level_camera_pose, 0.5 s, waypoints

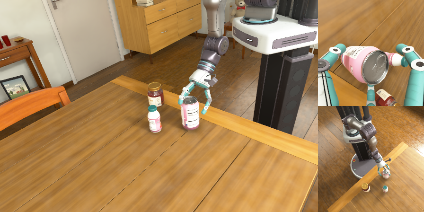R 50 462 668, -50 74 -46, -86 -34 38, 95, tips 0 -54 124, 47 27 124, -47 27 124. Camera 563, -7 56 83, 99 12 0
R513616417450574454414466538095t500500500i500500500m500500500

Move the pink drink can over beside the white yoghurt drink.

R512617417450574454414466538096t500502499i499499500m501499500
